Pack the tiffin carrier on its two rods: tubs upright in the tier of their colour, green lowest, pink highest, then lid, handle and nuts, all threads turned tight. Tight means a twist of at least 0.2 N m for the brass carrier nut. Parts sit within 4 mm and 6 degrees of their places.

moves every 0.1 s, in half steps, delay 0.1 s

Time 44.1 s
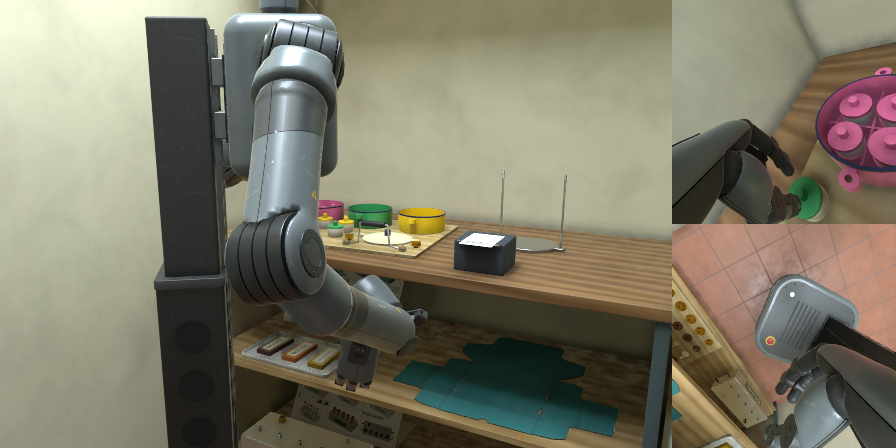C513 R512625507501536593476591465035t517521624i526572625m506573624r485573621e483544402 L463582700500600501549500413010t516472624i525435624m506456575r487460566e435540596

hold
hold
L499514497500498500500t500496500i500501501
L501526498t501494500i500503501
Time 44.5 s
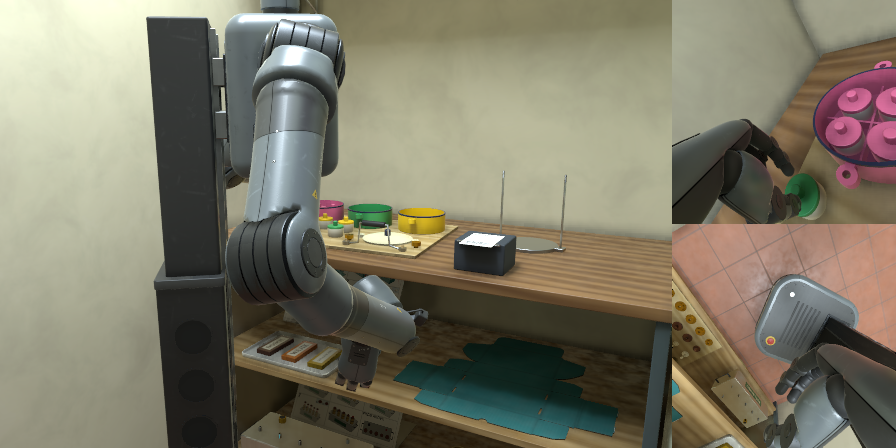C513 R512625507501536593476591465035t517521624i526572625m506573624r485573621e483544402 L463583700500600501549501413010t516472624i525435625m506456575r487460566e435540596

L503518499t500494500i499504500
Lt500495500i499507500
Lt500500499i499507500
L500496500i499506500
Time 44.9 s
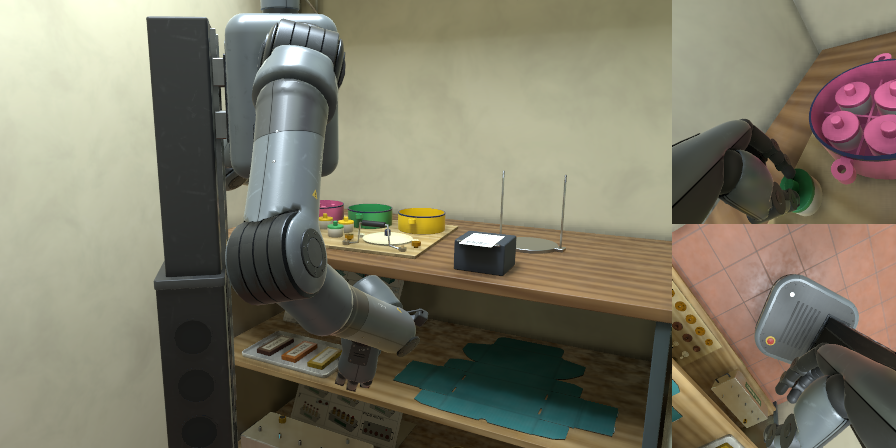C513 R512625507501536593476591465035t517521624i526572625m506573624r485573621e483544402 L463586700500600501549500413002t516467624i525440626m506456575r487460566e436541596

L500474500t501495499i500504498
L502444501t501488498i499506497m500500498r500500498e488484511
L514422500t502484496i500508496m500500497r500500497e491478520
L533416498t502487496i499510496
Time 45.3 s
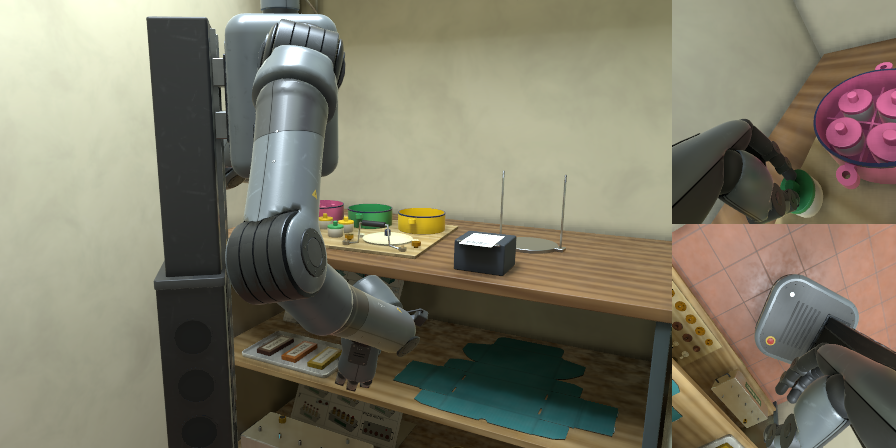C513 R512625507501536593476591465035t517521624i526572625m506573624r485573621e483544402 L464578700500600501549500413000t516465624i525442625m506456574r487460565e434538597

L566442499i499512496m500500497r500500497
L595480499497502501500t503490497m500500497r500500497
L609498499m500500497
L610500498499504502500m500500497r500500497e556502535
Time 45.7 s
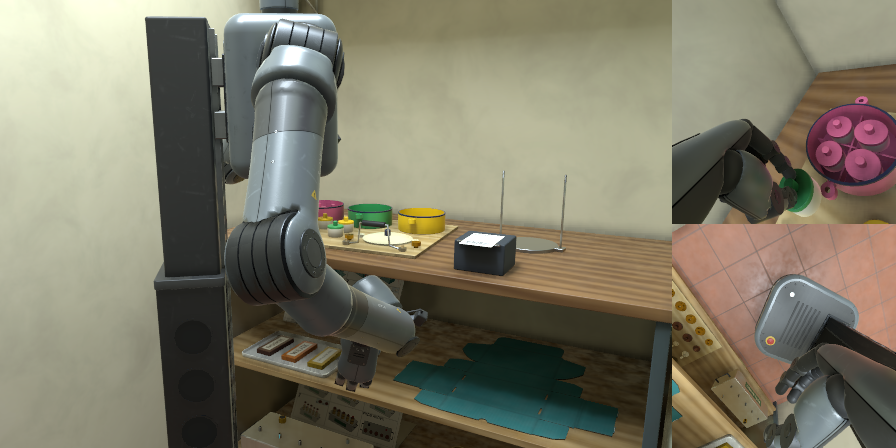C513 R512625507501536593476591465035t517521624i526572625m506573624r485573621e483544402 L480568699500600500549500413000t515464623i525441625m506456570r487460562e443539605

L607498495e555498533
L605498494500502500500m500500497r500499497e562500530
L603498497501502498500e564500527
L595500499t504490497m500500497r500499498e562498523
